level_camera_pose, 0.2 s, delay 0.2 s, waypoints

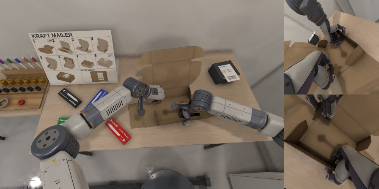R 209 719 223, 5 87 -50, -11 50 86, 13, tips 17 25 107, 19 61 104, 6 43 73, -9 41 64, -21 39 58. L 61 674 318, -2 98 18, -99 0 -12, 0, tips 18 -37 106, 20 -49 107, 6 -44 63, -10 -42 56, -22 -41 52. Base. Camera 728, -1 88 47, 100 2 0
R552680306505587450489550586013t500500500i500500500m500500500r500500500l500500500 L515668330498598518401500488000t500500500i500500500m500500500r500500500l500500500 B500500500

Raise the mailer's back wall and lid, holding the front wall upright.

R553682305506585447490553584015t500501500i499506504 L515675326497597524401499488000t502482488i504518485r500499499 B500501500
